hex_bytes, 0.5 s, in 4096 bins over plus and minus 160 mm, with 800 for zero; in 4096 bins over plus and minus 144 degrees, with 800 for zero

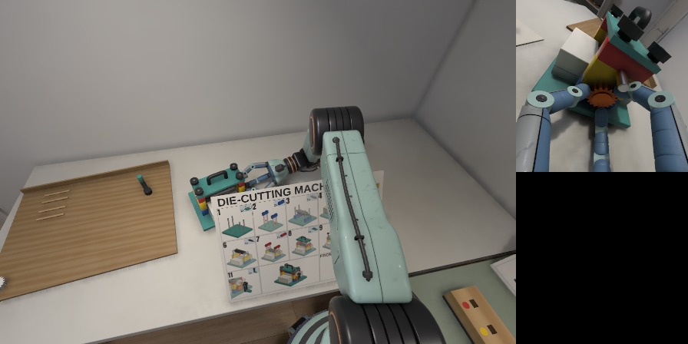R -40 674 550, -92 21 -33, -36 -7 93, 34, tips 0 -26 146, 23 13 146, -20 11 146. Base. Head -39 48. Camera 721, 0 74 67, 100 0 0

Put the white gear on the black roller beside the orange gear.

84B8476088017E37FCBE68007EA80280C80A8037DC81A801800800800800800
